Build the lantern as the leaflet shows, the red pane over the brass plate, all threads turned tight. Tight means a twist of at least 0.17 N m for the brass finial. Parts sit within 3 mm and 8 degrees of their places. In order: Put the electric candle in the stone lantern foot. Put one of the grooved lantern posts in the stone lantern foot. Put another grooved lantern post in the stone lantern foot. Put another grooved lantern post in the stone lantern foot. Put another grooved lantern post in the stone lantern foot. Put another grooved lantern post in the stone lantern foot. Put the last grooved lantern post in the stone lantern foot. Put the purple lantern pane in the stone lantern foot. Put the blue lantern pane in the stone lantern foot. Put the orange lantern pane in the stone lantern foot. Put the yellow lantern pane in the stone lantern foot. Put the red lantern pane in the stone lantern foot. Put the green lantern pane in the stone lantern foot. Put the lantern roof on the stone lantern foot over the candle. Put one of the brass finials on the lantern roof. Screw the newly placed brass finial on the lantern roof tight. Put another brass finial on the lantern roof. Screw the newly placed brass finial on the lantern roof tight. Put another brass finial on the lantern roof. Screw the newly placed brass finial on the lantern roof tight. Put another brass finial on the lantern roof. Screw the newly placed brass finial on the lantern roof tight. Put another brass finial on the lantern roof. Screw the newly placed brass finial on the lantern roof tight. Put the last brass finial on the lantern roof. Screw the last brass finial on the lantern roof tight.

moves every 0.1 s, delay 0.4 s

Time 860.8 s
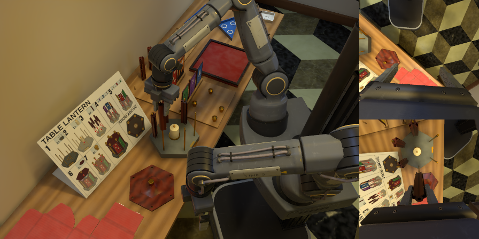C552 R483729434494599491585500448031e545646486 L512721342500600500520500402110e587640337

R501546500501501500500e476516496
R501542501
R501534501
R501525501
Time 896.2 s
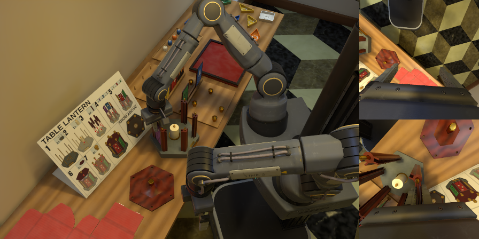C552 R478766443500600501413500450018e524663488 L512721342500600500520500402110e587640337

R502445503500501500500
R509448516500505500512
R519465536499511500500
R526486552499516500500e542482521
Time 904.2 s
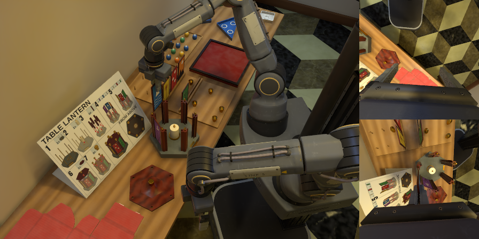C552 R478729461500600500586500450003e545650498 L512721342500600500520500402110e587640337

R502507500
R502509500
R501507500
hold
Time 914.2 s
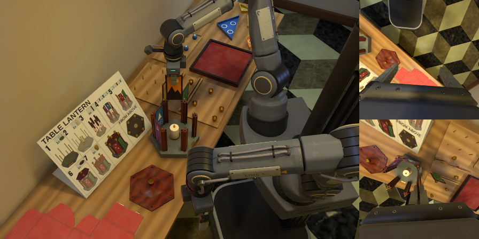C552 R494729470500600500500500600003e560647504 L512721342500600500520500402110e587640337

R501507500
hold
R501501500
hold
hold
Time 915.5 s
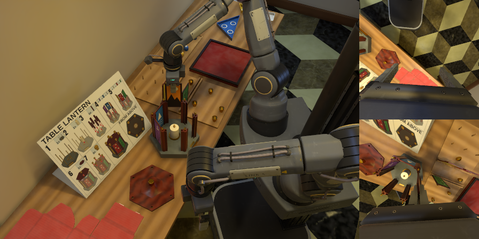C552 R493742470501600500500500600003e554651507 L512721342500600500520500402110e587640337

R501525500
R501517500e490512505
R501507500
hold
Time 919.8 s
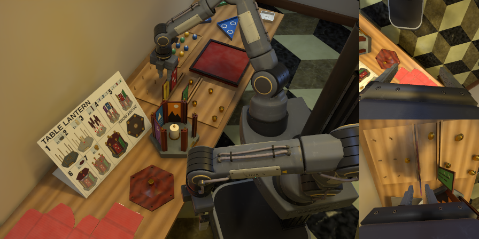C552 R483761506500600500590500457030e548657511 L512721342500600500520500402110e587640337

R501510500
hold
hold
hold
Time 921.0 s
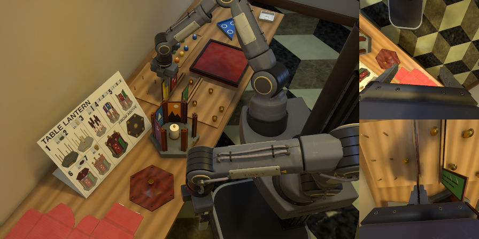C552 R483769506500600500591500458003e543661513 L512721342500600500520500402110e587640337

R502439493500503499500
R504444484500507499500
R506458465500515500500
R509477449500523500500
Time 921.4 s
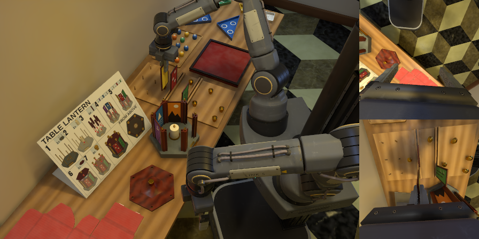C552 R483748507499600500591501458003e553652508 L512721342500600500520500402110e587640337

R510489440500527500500
R510495438499528500500
R510497438499528500500e493501495
R510498438499528500500
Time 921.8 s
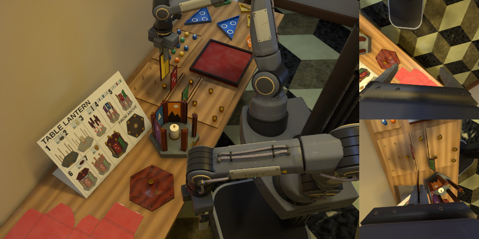C552 R485724496499600500583501444003e560645501 L512721342500600500520500402110e587640337

R510498439499528500500
R510497437499528500500
R510497440499527500500
R509499444499525500500
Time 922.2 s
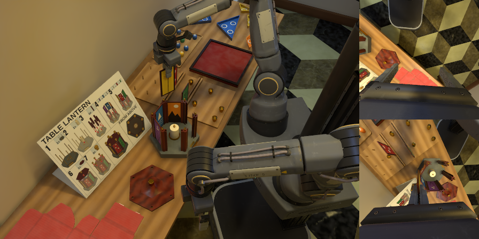C552 R488722469500600501553501415003e560644497 L512722342500600500520500402110e587640337

R507506457500520500500
R505513475500512500500
R503514489499506500500
R501510498
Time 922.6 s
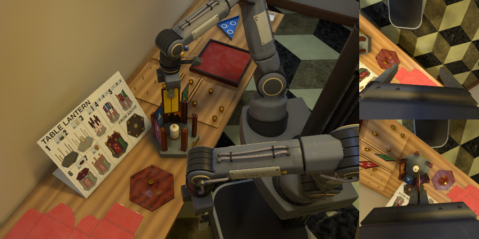C552 R492721446500600500520500402003e553644492 L512721342500600500520500402110e587640337

R501507501
R501505501
R501504500
R501504500
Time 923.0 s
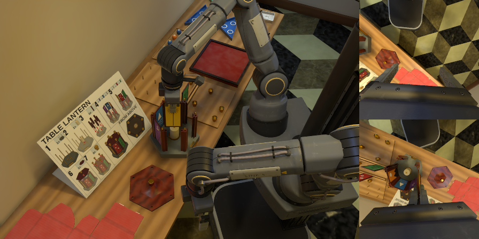C552 R494725433500600500500500400003e546646488 L512722341500600500520500402110e587640337

R501503500
hold
R501500501
hold
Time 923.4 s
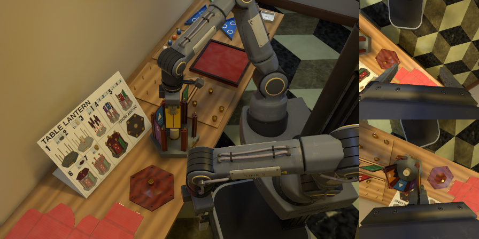C552 R494728433500600500499500400003e545646488 L512721342500600500520500402110e587640337

hold
R501499500
R501500500
R502503501
R503507502
R503509501
R501507500
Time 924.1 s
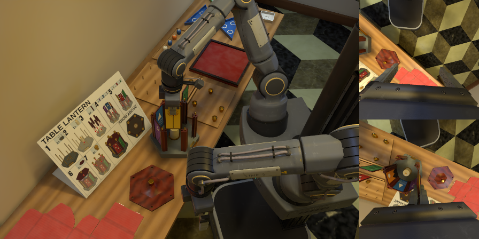C552 R494729433500600500499500400003e545646488 L512721342500600500520500402110e587640337

R501504500
hold
hold
hold
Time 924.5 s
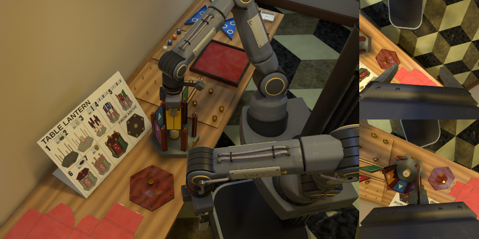C552 R494732434500600500500500400003e545646488 L512721342500600500520500402110e587640337

hold
R501512501
R501525501
R501534501e482510499
R501536500
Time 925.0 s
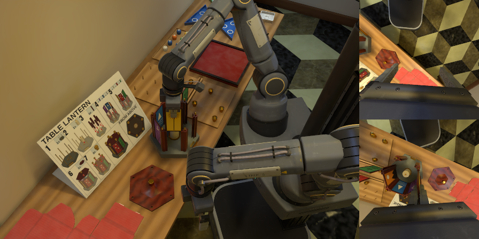C552 R494733434500600500500500400003e544647488 L512721342500600500520500402110e587640337

R501537500
R501536500
R501534501
R501533501
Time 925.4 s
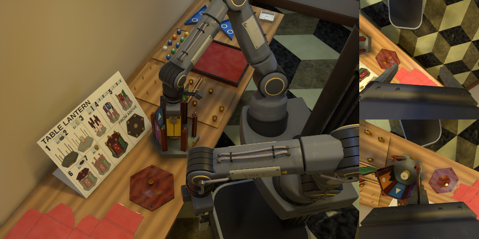C552 R494744434500600500499500400003e540649487 L512721342500600500520500402110e587640337

R501526500
R501517500
R501508500
hold
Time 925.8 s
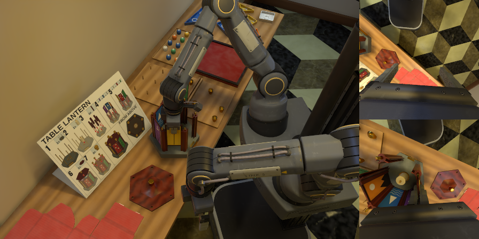C552 R494760434500600500499500400003e532654485 L512721342500600500520500402110e587640337

hold
hold
R501499501500499500515
hold
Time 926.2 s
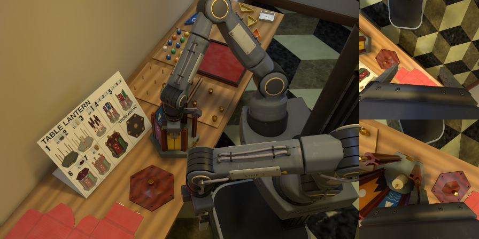C552 R494767434500600500500500400003e528657483 L512721342500600500520500402110e587640337

hold
R501499500
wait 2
R501492500
R501479500
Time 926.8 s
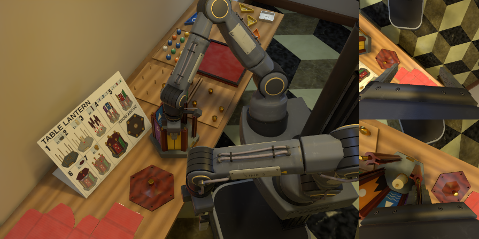C552 R494767434500600500500500400011e528657484 L512721342500600500520500402110e587640337

R501463501e518488509
R500450502e525485511
R500450515500495500512e530484514
R500463534500488500500e533486520
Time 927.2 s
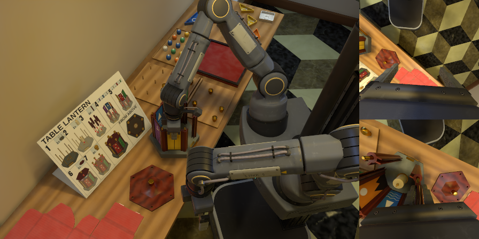C552 R494764434500600500500500400018e528657484 L512722342500600500520500402110e587640337

R500480551500482500500e532490523
R500494560501479500500e528494522
R500502562501478500500e525496518
R499505562500478499500
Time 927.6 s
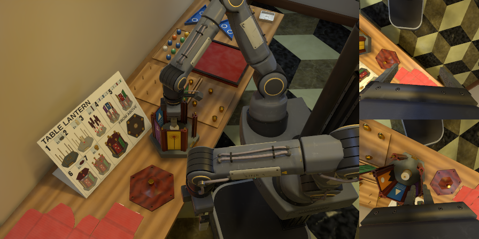C552 R494745438499600500505500400018e539650488 L512721341500600500520500402110e587640337

R499504562500478499500
R499503563501477500500
R500503563501477501500
R500504562500478500500
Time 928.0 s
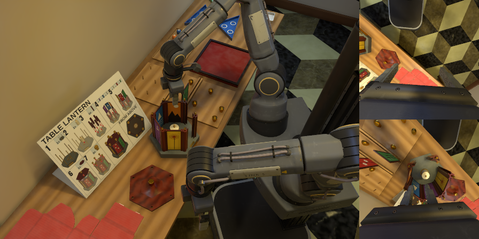C552 R493743463499600500535500406030e552647497 L512721342500600500520500402110e587640337

R500504561500478500500
R499504561501477500500
R499508558501479500500
R500516552501481500500e495515520
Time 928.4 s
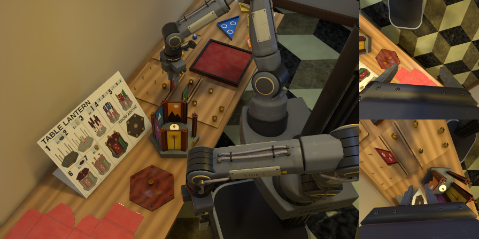C552 R493745487500600500561500421030e559646502 L512721342500600500520500402110e587640337

R500521540500485501500
R500522521500492501500
R501518508501497500500
R501512502501499500500
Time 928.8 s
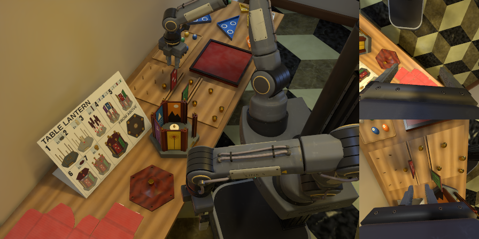C552 R492748516501600500585499447030e560649507 L512721342500600500520500402110e587640337

R501506499
R501503499
hold
hold
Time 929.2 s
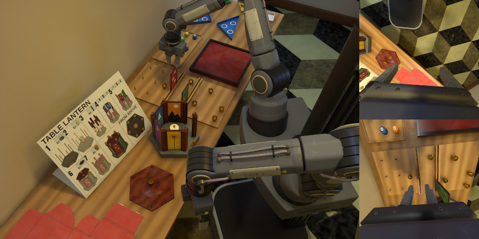C552 R492757524500600500590500456030e557655514 L512721342500600500520500402110e587640337

hold
R501508500
R500517501
R500523500500499500500
R500524500
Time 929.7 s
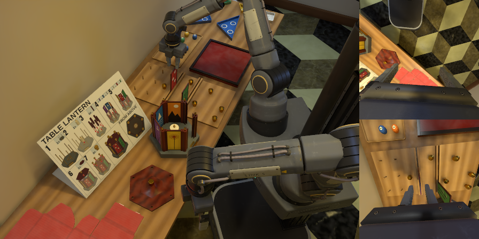C552 R492758524500600500590500456030e556656514 L512721342500600500520500402110e587640337

R501521500
R501517499500500500470
R501510499
hold
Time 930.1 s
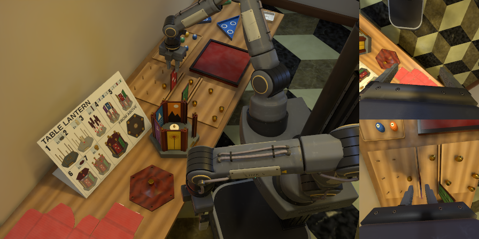C552 R492765525500600500590500457030e554659517 L512721342500600500520500402110e587640337

hold
hold
hold
hold
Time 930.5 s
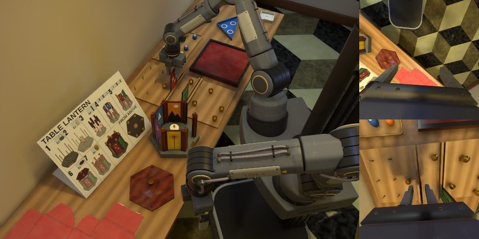C552 R492773524501600500590499457030e550662519 L512721342500600500520500402110e587640337

hold
R501497500
R501485500
R501471500
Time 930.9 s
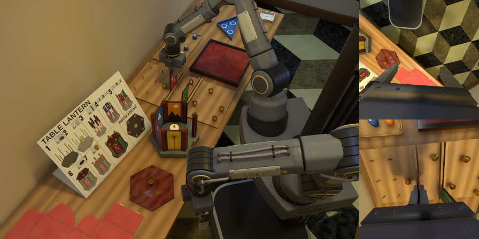C552 R492773525500600500590500457003e550662519 L512721342500600500520500402110e587640337

R501455499
R501444499
R501439499
R502438498
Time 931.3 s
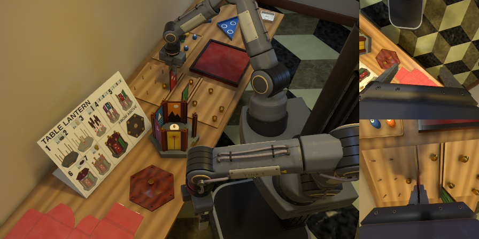C552 R492769525500600500590500457003e551661518 L512721342500600500520500402110e587640337

R502438494500500500500
R504441487
R508458469500501500500
R511474452500502500500
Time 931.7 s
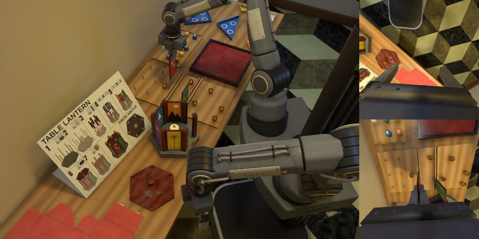C552 R492749525500600500590500457003e559652511 L512721342500600500520500402110e587640337

R514488443
R515495440499502500500
R515498439499502500500
R515498438
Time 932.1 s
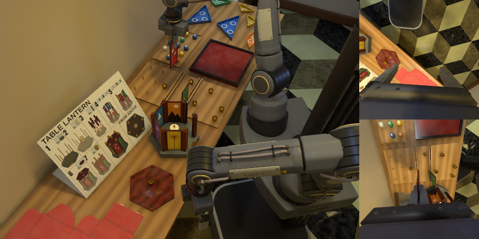C552 R494724515500600500590501456003e567644502 L512721342500600500520500402110e587640337

R514497440500502500500
R514497439
R514498439499502500500
R514498441
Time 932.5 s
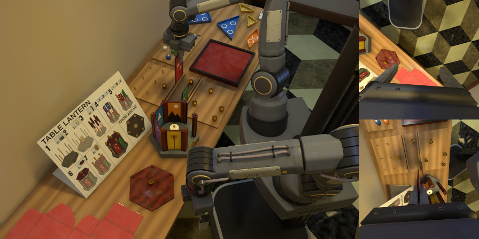C552 R499722490500600500589501454003e574640495 L512721342500600500520500402110e587640337

R514498443499501499500e479506508
R513500446499501499500e471508509
R509508462
R506514477499501500500
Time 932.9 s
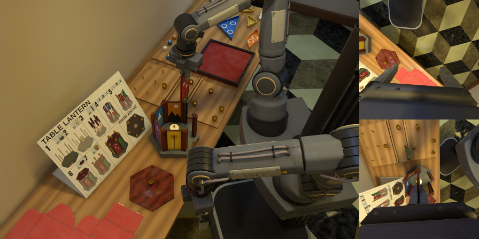C552 R505721464499600501587501451003e575639494 L512721342500600500520500402110e587640337

R503514490
R501509498
R501506500
R501505501
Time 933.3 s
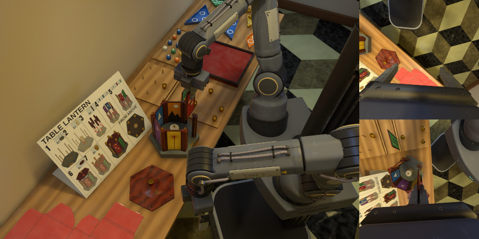C552 R510723444500600500587500450003e565642496 L512722342500600500520500402110e587640337

R501505501
R501504501
R501502500
R501501500
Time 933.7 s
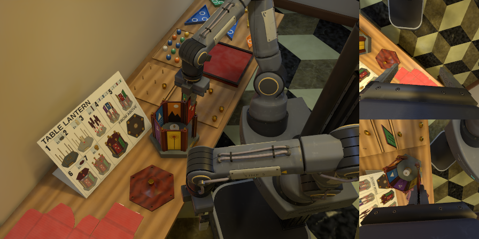C552 R510727443500600500586499450003e561643497 L512721342500600500520500402110e587640337

hold
hold
hold
hold
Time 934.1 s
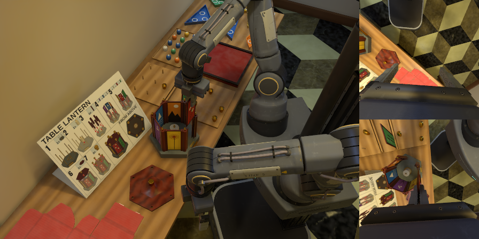C552 R510729443500600500586500450003e560643497 L512721342500600500520500402110e587640337

hold
R501499501
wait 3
R502504500501500501500
R502508500
R501509501
R501507501
R501504500
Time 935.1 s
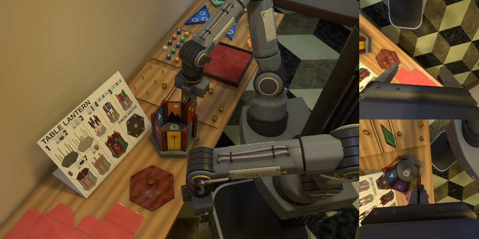C552 R510729443500600500586499450003e560643497 L512721342500600500520500402110e587640337

hold
R501499500500499500500
hold
hold
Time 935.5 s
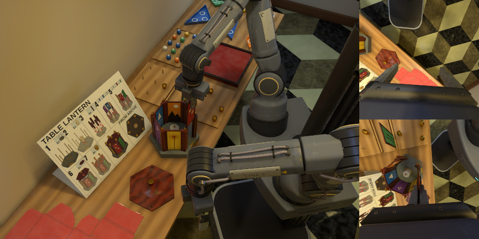C552 R510733443499600500586501450003e558644497 L512721342500600500520500402110e587640337

R501513500
R501526500
R501533501
R501536501
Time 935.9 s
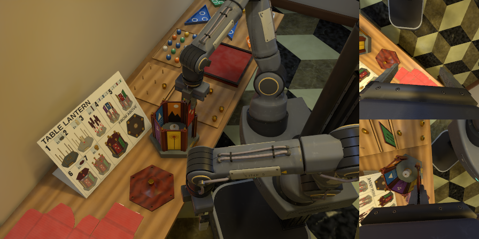C552 R510733443500600500587501450003e558644497 L512721342500600500520500402110e587640337

R501537500500501500500e472515503
R501536500
R501535501
R501532500
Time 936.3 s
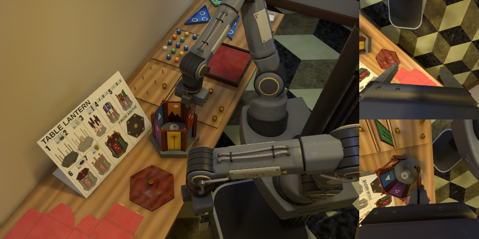C552 R510742443500600500587500450003e552647498 L512721342500600500520500402110e587640337

R501525500
R501516501
R501507500
R501502500
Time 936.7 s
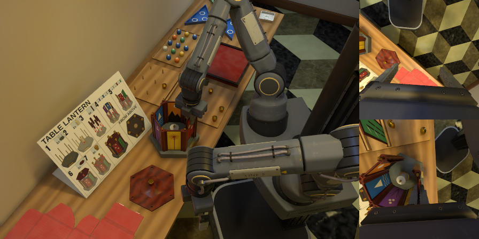C552 R510758443500600500586500450003e541653498 L512721342500600500520500402110e587640337

hold
hold
hold
hold
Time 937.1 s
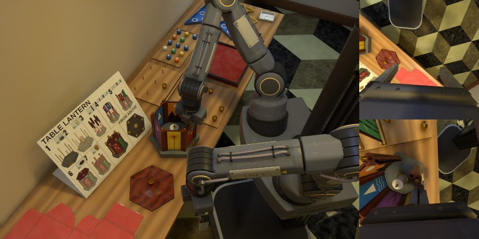C552 R510766443500600500586500450003e535657497 L512721342500600500520500402110e587640337

R500499501
hold
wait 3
R501499500500500500515
hold
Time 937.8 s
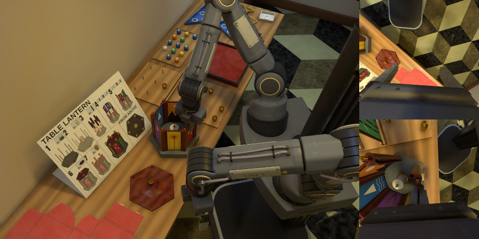C552 R510766443500600500586500450003e535657497 L512721342500600500520500402110e587640337

hold
hold
hold
hold
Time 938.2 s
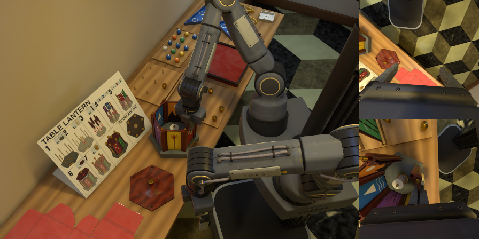C552 R510766443500600500586500450003e535657497 L512721342500600500520500402110e587640337

R501492500
R501479500
R501463501
R500448503e538480505
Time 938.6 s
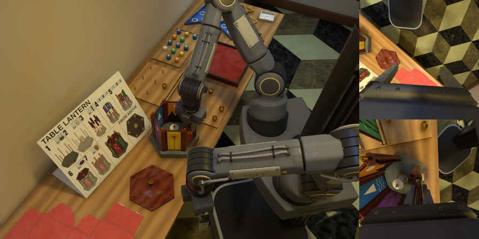C552 R510766443500600500586500450018e535657497 L512721342500600500520500402110e587640337

R499450516500499500512e544480507
R498466537500498500500
R496485554500498500500
R495499561500498500500
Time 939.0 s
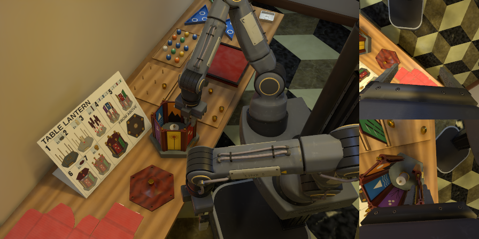C552 R510755443500600500586500450018e541653498 L512721342500600500520500402110e587640337

R495505563500497500500
R495507562500497500500
R496511561501497500500
R496517556501498500500
